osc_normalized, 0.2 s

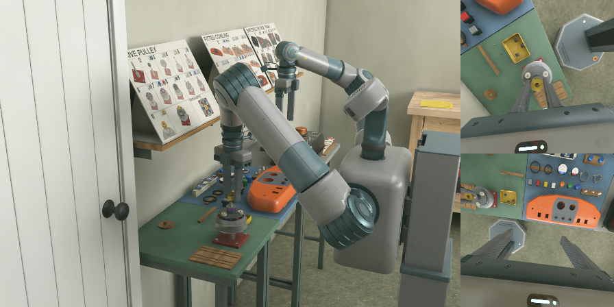R 432 -403 1155, 0 0 -100, 0 -100 0, 128. L 506 -83 964, 0 0 -100, -94 33 0, 32. Camera -115 1371 1632, 38 -87 -31, -92 -40 0

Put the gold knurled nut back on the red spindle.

[0.000, 0.000, 0.000, 0.000, 0.000, 0.000, -1.00, 0.001, 0.003, -0.007, -0.006, -0.002, 0.011, 0.65]
